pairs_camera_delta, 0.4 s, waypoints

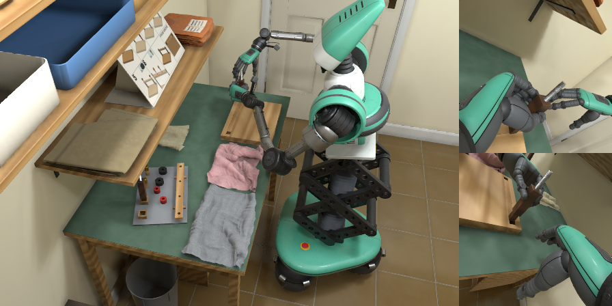R 87 -388 2205, -14 81 57, -70 33 -64, 96, tips 15 -12 123, 21 104 125, 4 107 125, -12 107 121, -28 104 102. L 54 -327 2075, 22 -43 87, 97 17 -16, 18, tips 15 -27 124, 21 -60 126, 4 -60 126, -12 -59 121, -27 -55 109. Base. Camera 1286, 0 -74 -67

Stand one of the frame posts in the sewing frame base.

R: position x=+0 y=+0 z=+0 thumb thumb_x=+0 thumb_y=+0 thumb_z=+0 index index_x=+0 index_y=+2 index_z=-1 middle middle_x=+0 middle_y=+0 middle_z=+0 ring ring_x=+0 ring_y=+0 ring_z=+0 little little_x=-1 little_y=+0 little_z=+0 | L: position x=+0 y=+0 z=+3 rotation rx=+1.5 ry=-0.3 rz=+1.9 grip=-15 thumb thumb_x=+1 thumb_y=-35 thumb_z=-15 index index_x=-1 index_y=+22 index_z=-9 middle middle_x=+0 middle_y=+7 middle_z=-3 ring ring_x=+1 ring_y=+6 ring_z=-3 little little_x=+0 little_y=+0 little_z=+0 | base forward=+0 left=+0 turn_left=+0.0
